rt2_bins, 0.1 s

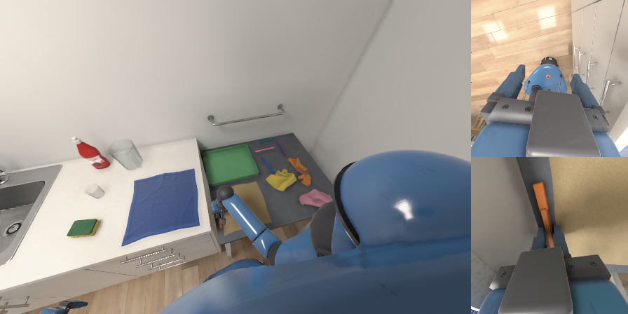R 420 -82 798, 4 21 -98, -17 -96 -21, 19. L 251 515 877, 0 0 -100, 85 -53 0, 94. Base. Head -25 50. Camera 100 -32 1651, 58 -27 -77, -42 -91 0

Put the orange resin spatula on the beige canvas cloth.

0 128 128 128 128 128 130 211 128 128 128 128 128 128 0 128 128 128 128 128
